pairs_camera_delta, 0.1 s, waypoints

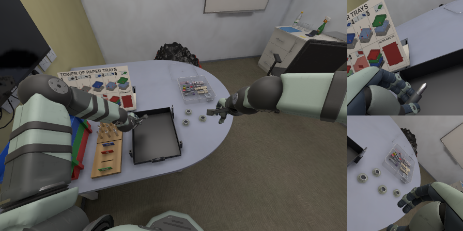R 181 7 525, 0 67 75, 9 -74 66, 30, tips 13 18 105, 20 60 105, 5 61 105, -9 34 55. L -202 40 777, 29 42 86, 56 66 -51, 9, tips 13 -28 104, 20 -50 105, 5 -49 105, -9 -36 47. Base. Camera 707, 0 -66 -75

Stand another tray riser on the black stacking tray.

R: position x=+0 y=+0 z=+0 rotation rx=+0.0 ry=+0.4 rz=+0.5 grip=+1 thumb thumb_x=+0 thumb_y=+0 thumb_z=+0 index index_x=+0 index_y=+0 index_z=+0 middle middle_x=+0 middle_y=+0 middle_z=+0 ring ring_x=+0 ring_y=+0 ring_z=+0 | L: position x=-6 y=+17 z=-32 rotation rx=+8.8 ry=+7.2 rz=-7.2 grip=-9 thumb thumb_x=+1 thumb_y=-13 thumb_z=-4 index index_x=-1 index_y=+5 index_z=-2 middle middle_x=-1 middle_y=+6 middle_z=-2 ring ring_x=+0 ring_y=+0 ring_z=+0 | base forward=+0 left=+0 turn_left=+0.0
